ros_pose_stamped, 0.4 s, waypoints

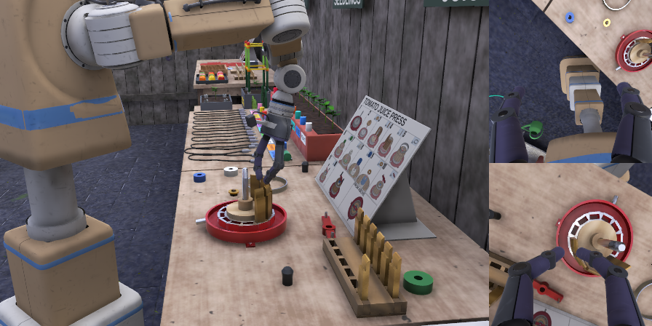R 371 -312 157, -27 12 -96, 36 93 2, 16, tips 0 -17 146, 0 16 147. L 396 104 422, 0 0 -100, 0 -100 0, 126, tips 0 75 146, 0 -74 147. Base. Camera -453 -960 533, 72 62 -31, 65 -76 -2
right_pose: {position: {x: 0.3709, y: -0.3115, z: 0.1575}, orientation: {x: -0.180, y: -0.972, z: -0.035, w: 0.146}}
right_gripper: {position: 0.0158}
right_thumb: {thumb_x: 0.0000, thumb_y: -0.0165, thumb_z: 0.1456}
right_index: {index_x: 0.0000, index_y: 0.0158, index_z: 0.1466}
left_pose: {position: {x: 0.3962, y: 0.1039, z: 0.4216}, orientation: {x: -1.000, y: 0.000, z: 0.001, w: 0.001}}
left_gripper: {position: 0.1261}
left_thumb: {thumb_x: 0.0000, thumb_y: 0.0746, thumb_z: 0.1460}
left_index: {index_x: 0.0000, index_y: -0.0740, index_z: 0.1466}
base: {forward: 0.0000, left: 0.0000, turn_left: 0.000}

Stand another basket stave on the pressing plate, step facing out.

right_pose: {position: {x: 0.3767, y: -0.3842, z: 0.1722}, orientation: {x: -0.370, y: -0.922, z: -0.035, w: 0.112}}
right_gripper: {position: 0.0161}
right_thumb: {thumb_x: 0.0000, thumb_y: -0.0158, thumb_z: 0.1456}
right_index: {index_x: 0.0000, index_y: 0.0166, index_z: 0.1465}
left_pose: {position: {x: 0.3960, y: 0.1032, z: 0.4217}, orientation: {x: -1.000, y: 0.000, z: 0.001, w: 0.001}}
